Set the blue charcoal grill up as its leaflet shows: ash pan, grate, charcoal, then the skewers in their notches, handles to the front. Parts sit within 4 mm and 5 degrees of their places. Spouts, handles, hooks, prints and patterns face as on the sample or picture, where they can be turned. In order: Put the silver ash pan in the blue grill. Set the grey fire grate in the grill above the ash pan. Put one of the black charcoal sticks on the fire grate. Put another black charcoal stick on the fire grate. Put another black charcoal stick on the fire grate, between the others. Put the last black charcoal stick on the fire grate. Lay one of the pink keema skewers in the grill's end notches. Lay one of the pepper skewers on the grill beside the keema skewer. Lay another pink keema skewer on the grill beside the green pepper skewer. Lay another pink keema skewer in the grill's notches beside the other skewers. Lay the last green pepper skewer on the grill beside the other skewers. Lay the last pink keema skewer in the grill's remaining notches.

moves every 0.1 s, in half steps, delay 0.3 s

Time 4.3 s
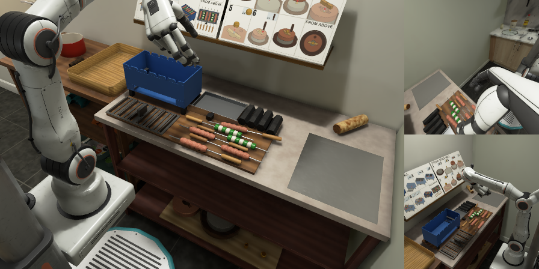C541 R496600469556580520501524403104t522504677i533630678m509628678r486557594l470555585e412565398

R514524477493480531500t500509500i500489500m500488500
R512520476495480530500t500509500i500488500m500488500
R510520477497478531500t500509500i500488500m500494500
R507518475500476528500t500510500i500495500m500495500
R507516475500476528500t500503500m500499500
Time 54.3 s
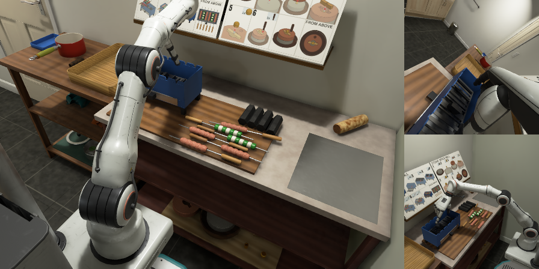C541 R458647542506598519410497543099t522484675i521648676m509562605r486557593l470555585e462592421

R579482455515502490500t499511500i500488500
R590482451516502487500t499510500i500490500
R593486452514502486500t500512500i500490500
R593492454509504485500t500511500i500489500
R596498455502504484500t500510500i500490500
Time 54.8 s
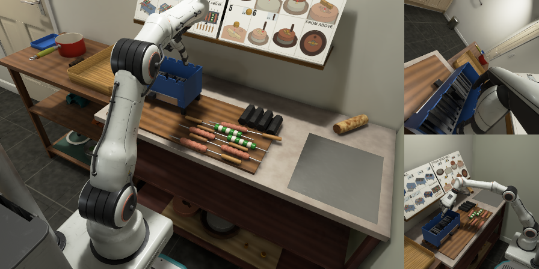C541 R474644535512595529410499543073t521501677i521629678m509562605r486557593l470555585e464583410

R595504457493504483500t500509500i500489500
R596512461487506484500t500509500i500489500
R593524464482508483500t500509500i500488500
R594532466481508484500t500509500i500493500
R589540469477506486500t500510500i500494500
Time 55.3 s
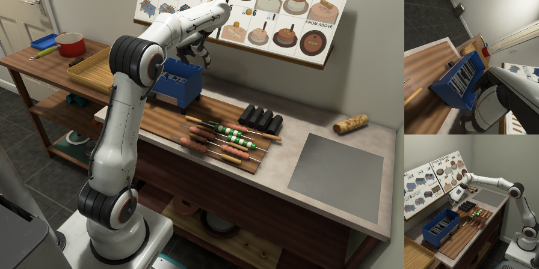C541 R500643523526591532412509546047t521518677i521611678m509562605r486557593l470555585e467577399

R586552472473506487500t500501499i500495499
R583562475470506490500t501510498i501484497m500500498r500501498l500501497
R575566478469506493500t500504500i499498500m500500501r500500501l500500499
R573576479471506492500r500500501l500500501
R565578480475506493500t500504500i500498500m500501500r500500501l501500501
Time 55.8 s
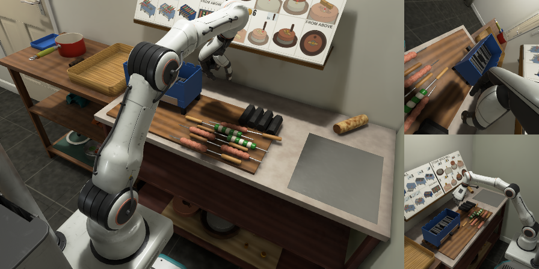C541 R525654514538592512416529547030t521529676i522599678m509561605r486557593l470555585e475583405

R557576481482504492500t500500501i500501500m500501500
R549568482487502490500t500499500
R538552487493502492500m500500501
R524534490495502493500
R511514496
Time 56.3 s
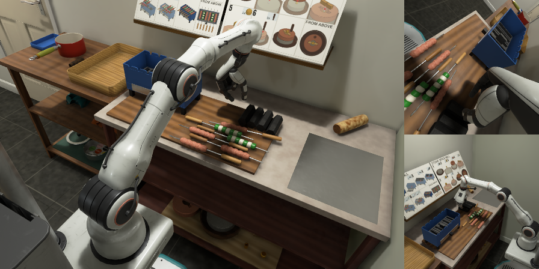C541 R543674507543590490420543542022t521535677i522596678m509562605r486557594l470556584e486599417

R501502497
hold
hold
hold
hold
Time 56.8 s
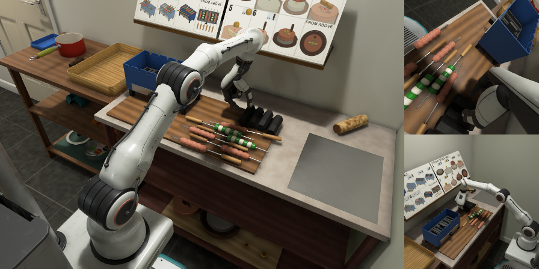C541 R548681505546588487422547542024t521534676i522598678m509562606r486557594l470556584e488603419

hold
R497498499
hold
R497498499
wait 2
R503516497
R509534494500498500500
R510542494
